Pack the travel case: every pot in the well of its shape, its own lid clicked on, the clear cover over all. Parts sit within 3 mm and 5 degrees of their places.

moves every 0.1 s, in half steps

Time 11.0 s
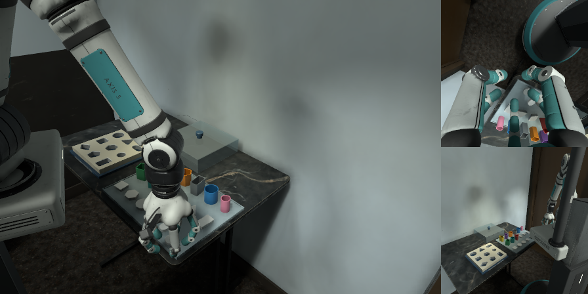C531 R475641378500600500465501594053t500465647i533489647m521527646r479528647l467489647e418494380

R461506602501504501500
R461506602503504500500
R461508602501504499500
R459508602503504500500
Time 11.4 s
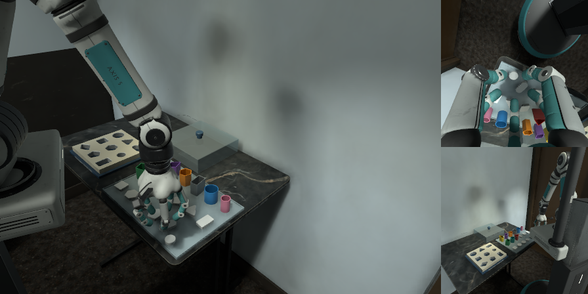C531 R466643400501600499468501595053t500465646i533489647m520528646r479528647l467489647e415493387

R461508602503504500500
R461506602501504501500
R461508602501504501500
R461508602503504500500
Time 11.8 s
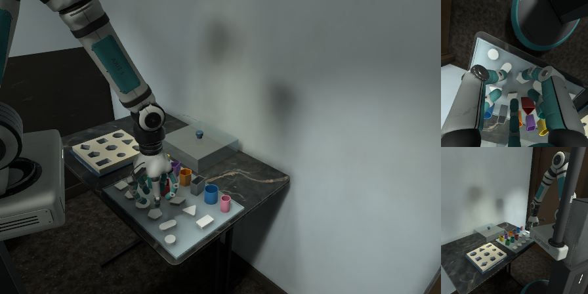C531 R458644422501600499471501596053t500465646i533489647m520528646r479528647l467489647e413494395

R461506602503504500500
R463506604503504503500
R463506604503504503500
R463508604503504500500
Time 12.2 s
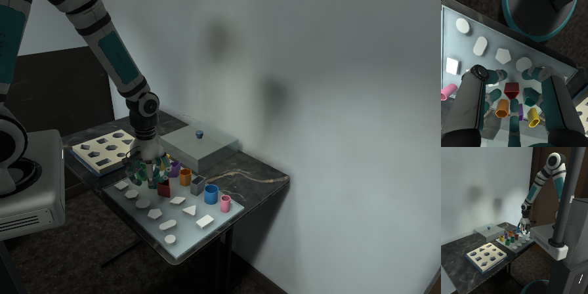C531 R450646444500600499473501596053t500465646i533489647m520528646r479528647l467489647e413496406

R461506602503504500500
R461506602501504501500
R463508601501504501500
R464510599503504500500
